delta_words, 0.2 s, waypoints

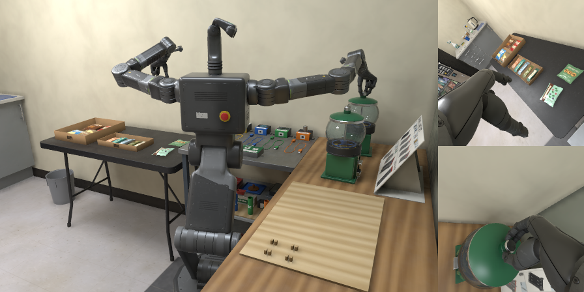R 768 384 1877, 0 100 -1, 88 1 48, 21, tips 15 29 124, 24 65 125, 6 64 125, -10 40 61, -21 40 55. L -344 315 2078, 0 100 0, 70 0 -71, 96, tips 15 12 123, 24 -104 125, 6 -106 125, -10 -40 66, -21 -39 60. Base. Camera 718, -1 33 94, 100 2 0

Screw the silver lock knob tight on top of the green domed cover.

R up 1 cw 29 close 15t503522492i498488496m500490496r500500498l500500498 L right 0t500500500i500498499m500500500r500500500l500500500 B500500500
